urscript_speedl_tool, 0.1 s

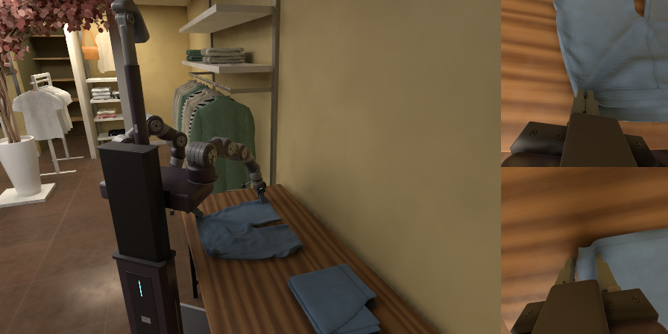R 63 858 1645, 20 98 7, 31 0 -95, 41. L -287 839 1440, 65 74 15, 22 0 -98, 5. Base. Camera 877, 0 36 93, 100 1 0

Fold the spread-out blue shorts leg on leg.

speedl(in_tool([-0.002, 0.009, -0.002, -0.03, 0.02, -0.01]), a=5) # right
rq_move(152) # right
speedl(in_tool([0.000, 0.000, 0.000, 0.00, 0.00, 0.00]), a=5) # left
rq_move(255) # left
set_base([0.000, 0.000, 0.00])
